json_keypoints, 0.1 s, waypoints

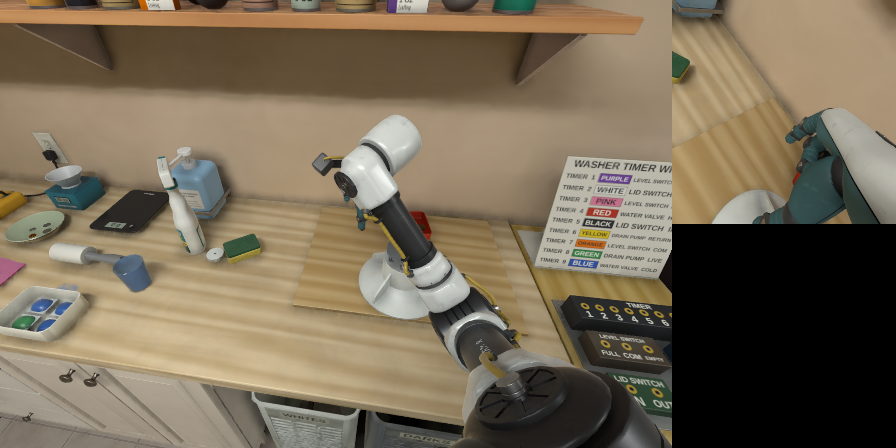R 459 -385 1141, 1 0 -100, 94 -33 1, 59, tips 15 -3 124, 15 97 125, 7 44 74, -10 40 66, -22 39 60. Base. Head -35 40. Camera 58 -58 1537, 63 -44 -65, -57 -82 0
{"arm": {"points": [458.3, -385.3, 1261.2, 422.3, -372.1, 1140.8, 496.7, -398.4, 1141.6], "thumb": [15.2, -3.4, 124.3], "index": [15.0, 97.1, 125.3], "middle": [6.6, 43.8, 74.0], "ring": [-9.5, 40.3, 66.1], "little": [-21.5, 38.8, 59.6]}, "base": [0.0, 0.0, 0.000], "head": [-0.611, 0.697]}

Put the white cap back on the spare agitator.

{"arm": {"points": [460.9, -385.3, 1260.4, 424.1, -372.1, 1140.2, 498.5, -398.7, 1140.5], "thumb": [14.4, -4.4, 124.3], "index": [14.8, 96.3, 125.0], "middle": [6.6, 43.8, 74.1], "ring": [-9.6, 40.8, 65.4], "little": [-21.4, 38.8, 59.6]}, "base": [16.7, 21.7, -0.021], "head": [-0.604, 0.700]}
